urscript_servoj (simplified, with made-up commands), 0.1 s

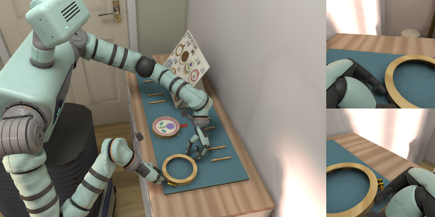R joints 25 27 -29 135 28 -116 146, 490 -147 27, 44 45 -77, 62 -78 -11, 10, tips 13 24 105, 12 56 106, 5 37 63. L joints 80 26 -54 61 115 -66 24, 599 -57 26, -51 -38 -77, -71 69 14, 10, tips 12 -24 104, 12 -56 105, 5 -37 62. Torso joints 101. Base. Camera 508 -733 884, -2 73 -68, 100 4 1
right: servoj([0.4340, 0.4723, -0.4978, 2.3586, 0.4853, -2.0173, 2.5425])
right: rq_move(224)
right: set_thumb([0.013, 0.024, 0.105])
right: set_index([0.012, 0.056, 0.106])
right: set_middle([0.005, 0.037, 0.063])
left: servoj([1.3960, 0.4621, -0.9499, 1.0683, 2.0136, -1.1559, 0.4207])
left: rq_move(223)
left: set_thumb([0.012, -0.024, 0.104])
left: set_index([0.012, -0.056, 0.105])
left: set_middle([0.005, -0.037, 0.062])
set_torso([0.101])
set_base([0.000, 0.000, 0.0000])

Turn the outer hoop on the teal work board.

right: servoj([0.4418, 0.5198, -0.4771, 2.3655, 0.5276, -1.9541, 2.5009])
right: rq_move(225)
right: set_index([0.012, 0.055, 0.106])
right: set_middle([0.005, 0.036, 0.063])
left: servoj([1.3824, 0.4949, -0.9618, 1.1449, 1.9739, -1.1094, 0.4858])
left: rq_move(229)
left: set_thumb([0.012, -0.023, 0.105])
left: set_index([0.013, -0.052, 0.105])
set_base([0.000, 0.000, -0.0003])
